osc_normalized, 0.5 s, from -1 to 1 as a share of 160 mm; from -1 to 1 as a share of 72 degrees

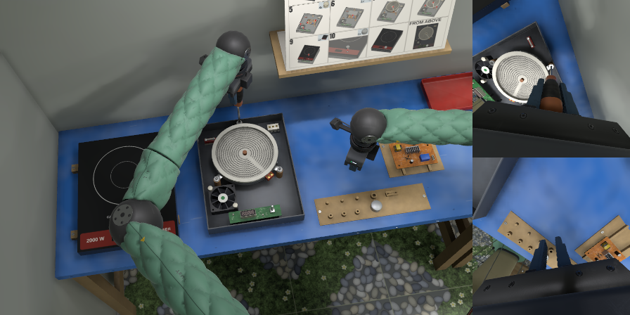R 656 -121 117, 0 0 -100, 75 -66 0, 17. L 924 150 200, 0 1 -100, 72 -70 0, 29. Base. Camera 105 317 1415, 46 -8 -89, -26 -96 -5

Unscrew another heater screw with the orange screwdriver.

[0.004, 0.001, -0.003, 0.000, 0.000, 0.000, 0.68, 0.005, 0.000, 0.052, 0.002, 0.002, -0.061, 1.00, 0.000, 0.000, 0.000]
